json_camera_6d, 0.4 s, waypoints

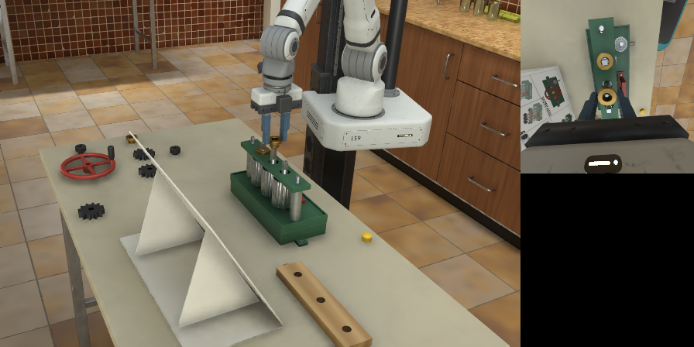R 34 -87 1386, -4 88 47, 89 -18 42, 35. Base. Camera 776, 4 -88 -47
{"arm": {"position": [0.034, -0.087, 1.386], "rotation": [-0.453, -0.430, 0.781, 0.891, -0.183, 0.416], "gripper": 0.035}, "base": [0.000, 0.000, 0.000]}

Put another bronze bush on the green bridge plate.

{"arm": {"position": [0.034, -0.079, 1.390], "rotation": [-0.453, -0.429, 0.781, 0.891, -0.183, 0.416], "gripper": 0.025}, "base": [0.000, 0.000, 0.000]}
